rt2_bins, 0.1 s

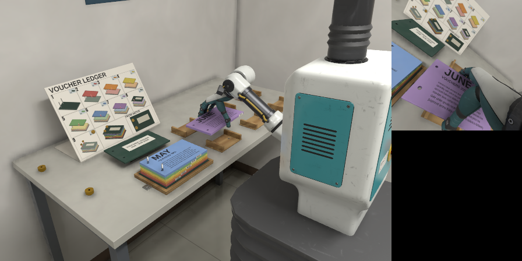R 547 -336 106, 3 3 -100, 100 -1 3, 96, tips 15 -21 118, 21 116 119, 4 114 122, -12 115 117, -28 104 103. Base. Camera -158 582 651, 59 -67 -45, -76 -65 -2

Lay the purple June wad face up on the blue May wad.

0 130 141 130 128 128 128 0 127 127 128 128 128 128 128 128 128 128 128 128 128 128 128 128 128 128
